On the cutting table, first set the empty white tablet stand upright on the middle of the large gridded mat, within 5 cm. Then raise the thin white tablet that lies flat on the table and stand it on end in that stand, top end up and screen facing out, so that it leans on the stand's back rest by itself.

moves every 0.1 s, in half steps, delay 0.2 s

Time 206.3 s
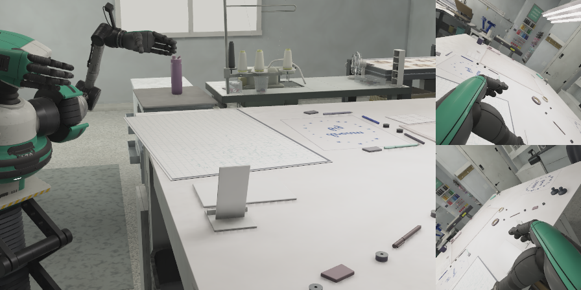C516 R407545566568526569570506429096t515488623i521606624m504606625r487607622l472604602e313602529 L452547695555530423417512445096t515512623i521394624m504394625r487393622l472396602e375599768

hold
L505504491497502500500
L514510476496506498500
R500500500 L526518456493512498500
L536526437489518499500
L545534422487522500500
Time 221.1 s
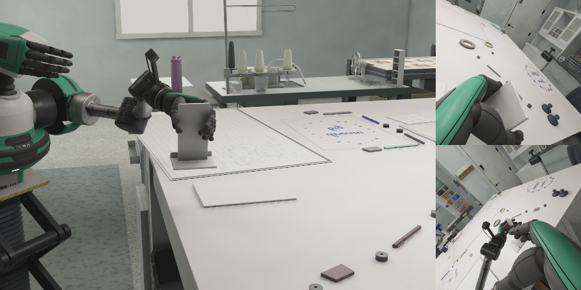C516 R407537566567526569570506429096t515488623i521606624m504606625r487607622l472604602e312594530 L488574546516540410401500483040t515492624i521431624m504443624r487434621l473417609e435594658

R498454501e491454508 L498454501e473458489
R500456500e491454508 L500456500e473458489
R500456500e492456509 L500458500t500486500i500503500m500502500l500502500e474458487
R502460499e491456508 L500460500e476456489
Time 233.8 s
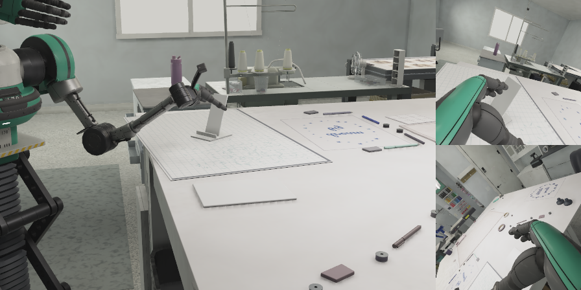C516 R408512565567527569570507429096t515488623i521606624m504606625r487607622l472604602e305565536 L499593703574549546537527411096t515512623i521394624m504394625r487393621l471396602e403620683

L525500407514534517500e515490503
L525500407511534517500e518488503
L523500409511534517500e521486501
L522498410513532515500e525482505
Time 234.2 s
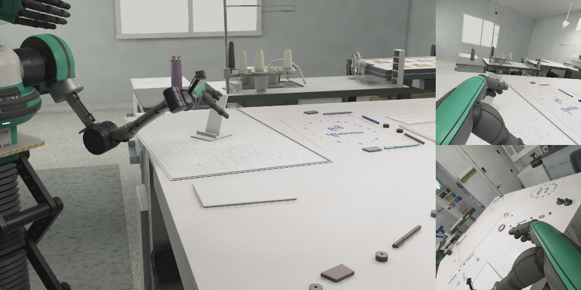C516 R408512565567527569570507429096t515488623i521606624m504606625r487607622l472604602e305565536 L504593685577553536516538409096t515512623i521394624m504394625r487393621l471396602e406619684

L520502411514534517500e521482501
L517504414512534518500e523480502
L514506416512534518500e520482499
L511506419511532517500e524480504
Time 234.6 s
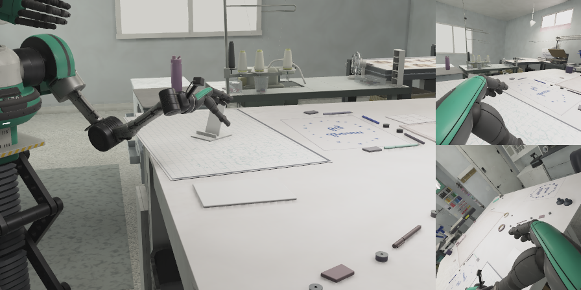C516 R408512565567527569570507429096t515488623i521606624m504606625r487607622l472604602e305565536 L509594664577560522487548413096t515512623i521394624m504394625r487393621l471396602e411614683

L507508420511532517500e519482498
L502510421512532518500e511486491
L501512422512534518500e511486491
L498512424514534517500e515484496
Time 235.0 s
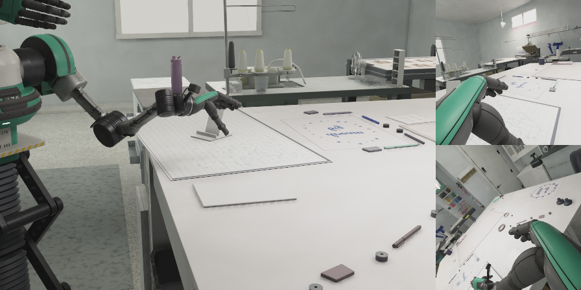C516 R408512565567527569570507429096t515488623i521606624m504606625r487607622l472604602e305565536 L510596647573568511463552423096t515512623i521394624m504394625r487393621l471396602e415610682

L493516428514532517500e511486494
L489518429514532520500e508488491
L487520430514532520500e511484494
L484520433514532517500e511486494
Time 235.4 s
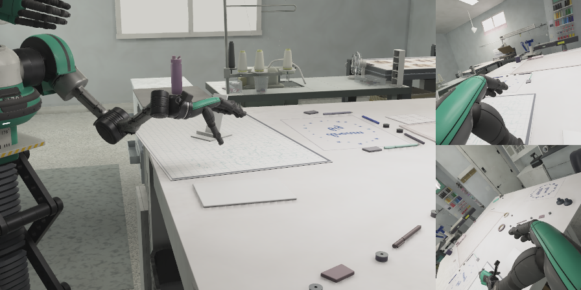C516 R408512565567527569570507429096t515488623i521606624m504606625r487607622l472604602e305565536 L509599631565576503441554440096t515512623i521394624m504394625r487393621l471396602e417607680

L481522436514530517500e505488491
L477526436514530520500e509486492
L477524436514532520500e511484491
L477524436514532520500e504486486
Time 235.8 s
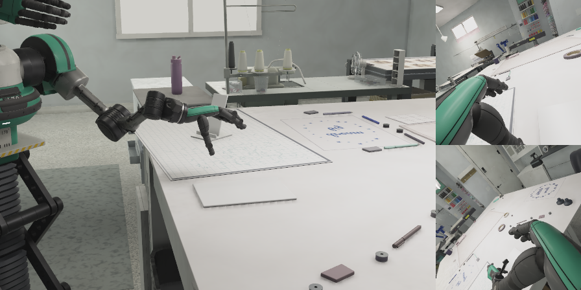C516 R408512565567527569570507429096t515488623i521606624m504606625r487607622l472604602e305565536 L505603619557582499425551458096t515512623i521394624m504394625r487393621l471396602e418605679

L477526436514532520500e499488477
L475524438514530517500
L476526439514530517500
L479522445511526517500
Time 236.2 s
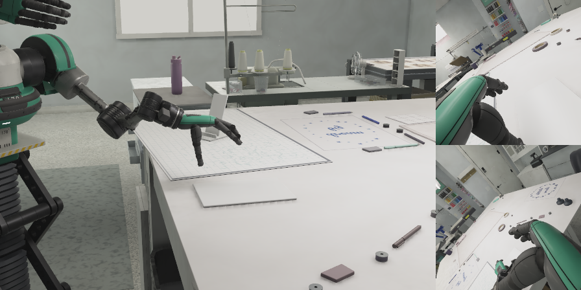C516 R408512565567527569570507429096t515488623i521606624m504606625r487607622l472604602e305565536 L500609606544590497412543480096t515512623i521394624m504394625r487393621l471396602e419602676

L483518454509522514500
L488512469508516509500
L492506481504510505500
L496502493
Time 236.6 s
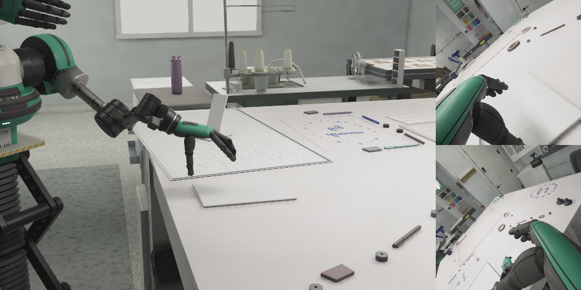C516 R408512565567527569570507429096t515488623i521606624m504606625r487607622l472604602e305565536 L495614595533594498406533501096t515512623i521394624m504394625r487393621l471396602e418600670

hold
hold
hold
hold
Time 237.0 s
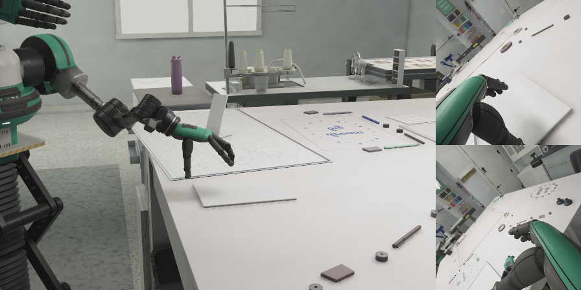C516 R408512565567527569570507429096t515488623i521606624m504606625r487607622l472604602e305565536 L494615592531595498405531506096t515512623i521394624m504394625r487393621l471396602e418599669

hold
hold
L501500502
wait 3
Lt504498501i500498499m500499500
Lt528482502i501492497m500492499r500498499
Lt554451492i503477488m500477495r499488496l498496498
Lt556423473i505471481m501468488r498478490l494490493
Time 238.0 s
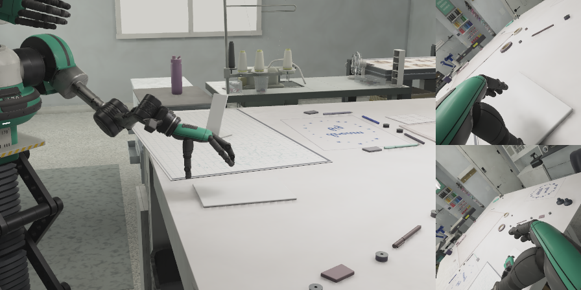C516 R408512565567527569570507429096t515488623i521606624m504606625r487607622l472604602e305565536 L494615592531595498405531506096t517512623i521394624m504393625r487393621l471396602e418599669

Lt525410455i505473479m501464480r496469481l491485487
Lt491428459i503484485m501479486l491485485
Lm500489491r498488490l494489488
Li500496496m500494494r499493493l497494493
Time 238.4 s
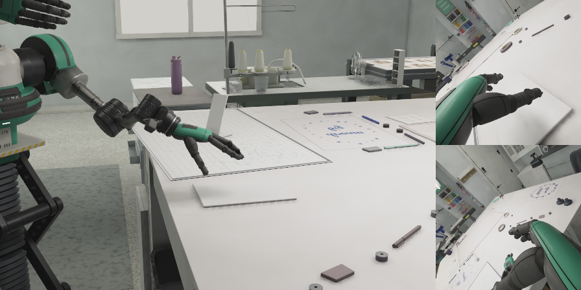C516 R408512565567527569570507429096t515488623i521606624m504606625r487607622l472604602e305565536 L494615592531595498405531506050t580425590i526364605m504355610r484366608l465385594e418599669

Lt490494498i500496496
L498508501t494497499m500497497l499498498
L500524503i500497496
L501548507t499499499i500497496l499500499
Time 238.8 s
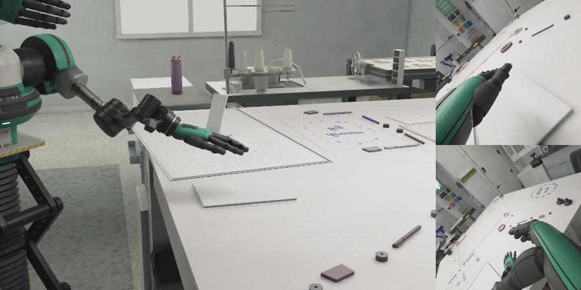C516 R408512565567527569570507429096t515488623i521606624m504606625r487607622l472604602e305565536 L494615592531595498405531506030t559398576i526359601m504347603r483356599l461378587e418599669

L503568510i500499498l500500499
L503582513
L502580512i500501501
L501570507
